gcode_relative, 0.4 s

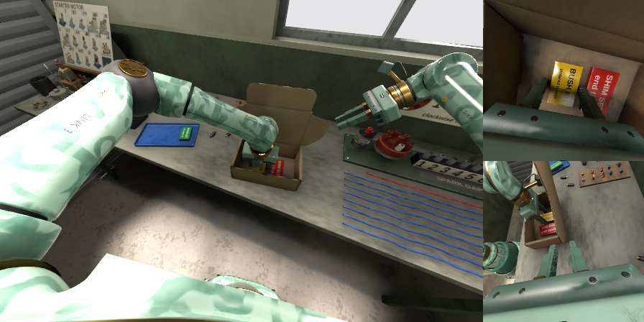R 613 -197 195, -1 71 -71, 100 -3 -5, 23. L 531 29 19, 23 -2 -97, -3 -100 1, 59. Base. Camera 155 16 509, 61 13 -78, 22 -98 0

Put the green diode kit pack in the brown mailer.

T2 G91 G1 X0.4 Y0.9 Z33.4
